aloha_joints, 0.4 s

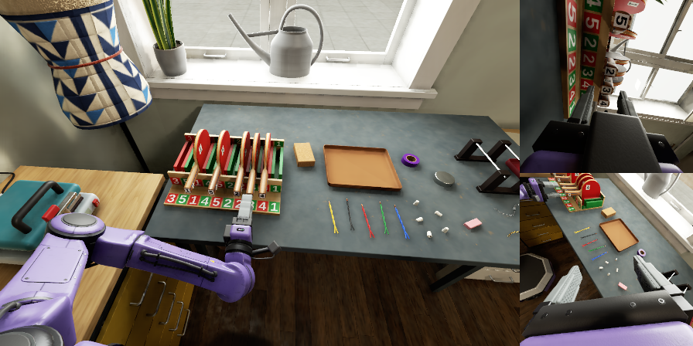R joints 143 105 66 95 89 104 -113, 446 -493 320, 53 60 -60, 85 -33 41, 94. L joints 59 42 72 120 -78 116 -20, 502 127 87, 100 10 0, 0 0 100, 44. Torso joints 783. Camera 128 15 639, 67 13 -73, 20 -98 0
[1.035, 0.728, 1.261, 2.095, -1.366, 2.022, -0.354, 0.47, 2.498, 1.835, 1.154, 1.649, 1.560, 1.814, -1.972, 1.00, 0.783]

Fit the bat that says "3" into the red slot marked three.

[1.042, 0.722, 1.262, 2.084, -1.348, 2.006, -0.341, 0.47, 2.498, 1.835, 1.154, 1.649, 1.561, 1.814, -1.973, 1.00, 0.783]
